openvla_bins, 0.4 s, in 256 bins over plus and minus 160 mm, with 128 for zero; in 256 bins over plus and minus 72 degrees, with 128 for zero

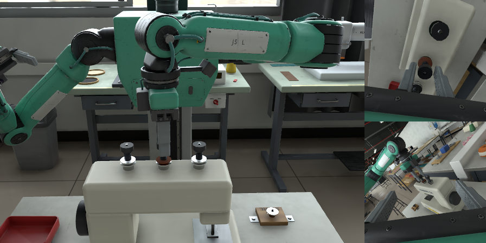R -380 -100 748, 81 29 -51, -56 66 -51, 110. L -37 45 653, 1 92 39, 16 38 -91, 33. Base. Camera 576, 0 -92 -39

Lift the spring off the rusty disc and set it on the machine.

128 128 128 128 128 128 255 128 128 128 128 129 128 28 128 128 128
